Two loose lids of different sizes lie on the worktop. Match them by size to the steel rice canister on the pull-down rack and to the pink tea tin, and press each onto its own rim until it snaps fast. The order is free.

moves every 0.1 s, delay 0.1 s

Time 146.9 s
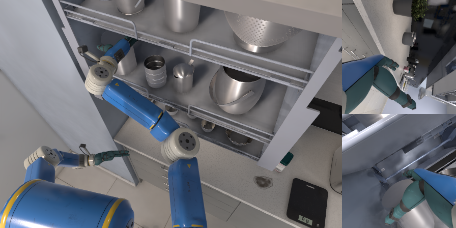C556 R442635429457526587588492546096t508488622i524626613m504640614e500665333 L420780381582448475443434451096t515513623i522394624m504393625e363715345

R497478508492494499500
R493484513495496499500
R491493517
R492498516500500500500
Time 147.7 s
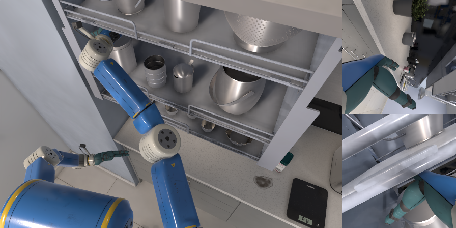C556 R437629438452534581585495552096t508488622i524626613m504640614e486653328 L420780381582448475443434451096t515513623i522394624m504393625e363715345

hold
hold
hold
hold
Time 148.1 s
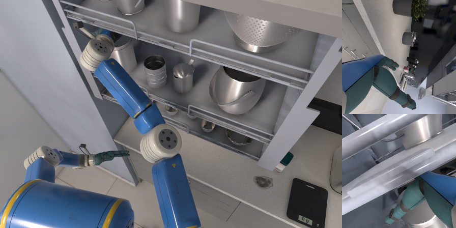C556 R438629438452534581585495552096t508488622i524626613m504640614e486653328 L420780381582449475443434451096t515513623i522394624m504393625e363715345

hold
R501499496
hold
hold
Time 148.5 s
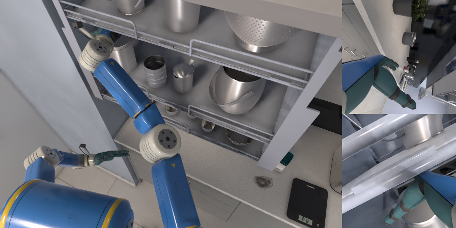C556 R437629438452534581585495552096t508488622i524626613m504640614e486654328 L420780381582448475443434451096t515513623i522394624m504393625e363715345

hold
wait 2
Ri499494504m500490506
Ri498488507m500485509
Ri499485507m500484508
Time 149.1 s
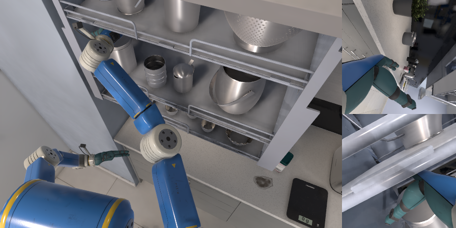C556 R437629438452534581585495552096t508488622i523623615m504635617e486654328 L420780381582448475443434451096t515513623i522394624m504393625e363715345

Ri501485507m499484507
Ri503484506m498483506
Ri503487504m498483505
Ri501485504m499483504
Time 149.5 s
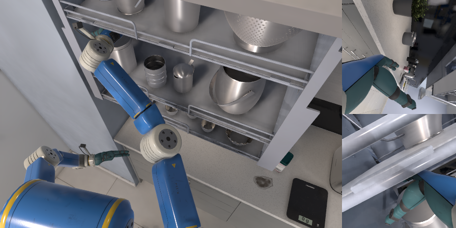C556 R437629438452534581585495552096t508489622i524604624m503613627e486654328 L420780381582448475443434451096t515513623i522394624m504393625e363715345

Ri499487502m500483502
Ri499488502m500483501
Ri499488501m501483500
Ri499490501m501484499
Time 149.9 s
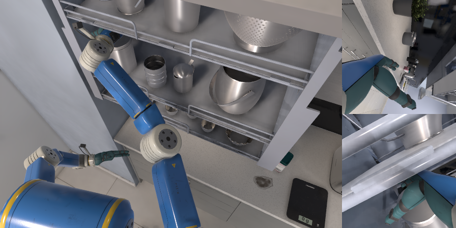C556 R437629438452534581585495552086t508489622i524588627m502592630e486654328 L420780381582448475443434451096t515513623i522394624m504393625e363715345

Ri499490501m501486499
Ri499490500m500487499
Ri499489500m500488499
Ri499488499m500489499
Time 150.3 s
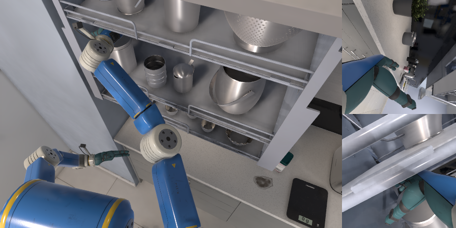C556 R437629438452534581585495552071t508489622i523574628m503574629e486654328 L420780381582448475443434451096t515513623i522394624m504393625e363715345

R502498497i499489499m501489498
Ri499489498m501489498
Ri499489498m501489498
hold
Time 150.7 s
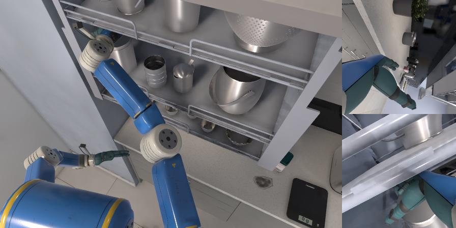C556 R438629438452534581585495552056t508489622i522560627m504560626e486654328 L420780381582448475443434451096t515513623i522394624m504393625e363715345

hold
hold
R502502497
R502505497
